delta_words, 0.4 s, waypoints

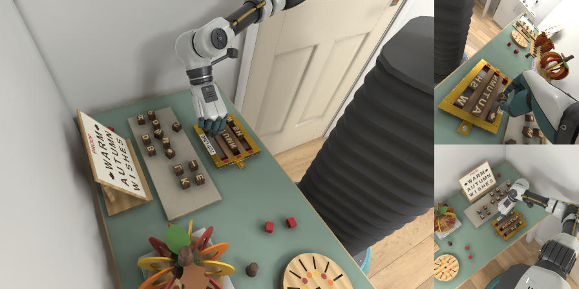R 31 536 489, -1 100 0, 46 0 -89, 7, tips 15 32 124, 15 61 125, 6 45 63, -10 42 56, -22 42 51. Base. Camera 597, 6 78 63, 100 -8 0

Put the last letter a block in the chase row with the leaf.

R down 2 away 2 tipaway 0 close 7t501512496i502490497m500500500r500500500l500500500 B500500501
